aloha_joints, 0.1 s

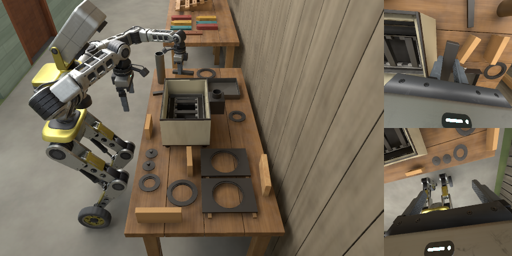R joints 153 49 -118 108 -47 100 -128, 337 -222 420, 0 0 -100, 0 -100 0, 110. L joints 91 50 -82 78 -91 99 19, 517 318 223, -1 0 -100, 17 99 0, 26. Torso joints 309. Base. Camera 590 -1090 1065, 0 73 -68, 100 0 -1
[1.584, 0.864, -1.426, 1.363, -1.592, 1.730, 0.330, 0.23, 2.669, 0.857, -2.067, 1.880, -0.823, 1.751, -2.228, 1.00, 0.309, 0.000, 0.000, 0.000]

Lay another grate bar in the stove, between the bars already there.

[1.662, 0.753, -1.460, 1.344, -1.542, 1.773, 0.468, 0.00, 2.672, 0.855, -2.066, 1.874, -0.819, 1.756, -2.231, 1.00, 0.307, 0.000, 0.000, 0.000]
